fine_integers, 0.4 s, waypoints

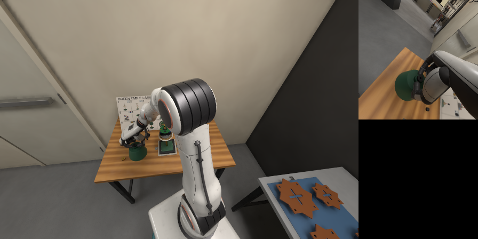R 542 145 139, -1 0 -100, 38 93 0, 13, tips 25 42 154, 25 89 156, 9 64 89, -15 61 80, -31 59 72. Camera 14 116 797, 64 -36 -68, -49 -87 0
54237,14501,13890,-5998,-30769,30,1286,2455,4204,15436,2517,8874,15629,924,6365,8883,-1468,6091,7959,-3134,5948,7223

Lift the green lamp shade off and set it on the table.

54270,14513,7986,-5958,-30861,-39,0,2629,5577,14916,2726,7600,15081,926,6369,8875,-1501,6136,7934,-3073,5945,7225
